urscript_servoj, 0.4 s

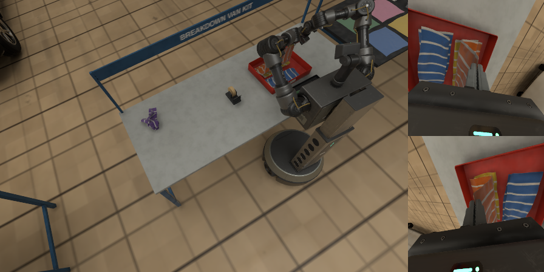R joints 130 21 -111 107 -69 11 80, 565 -139 224, 40 5 -92, -91 -11 -40, 2. L joints 133 8 -111 106 -70 14 102, 539 79 221, 40 5 -92, 91 10 40, 2. Torso joints 603. Base. Camera -399 962 1407, 44 -12 -89, -43 -90 -9
servoj([2.2745, 0.3615, -1.9350, 1.8703, -1.1990, 0.1916, 1.3888]) # right
rq_move(251) # right
servoj([2.3153, 0.1448, -1.9388, 1.8529, -1.2257, 0.2368, 1.7857]) # left
rq_move(251) # left
set_torso([0.603])
set_base([0.000, 0.000, 0.0000])

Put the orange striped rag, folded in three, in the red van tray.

servoj([2.2176, 0.3361, -1.9625, 1.7745, -1.1837, 0.1988, 1.3190]) # right
rq_move(249) # right
servoj([2.2673, 0.1362, -1.9878, 1.7720, -1.1899, 0.2428, 1.7166]) # left
rq_move(254) # left
set_base([0.000, 0.000, -0.0006])
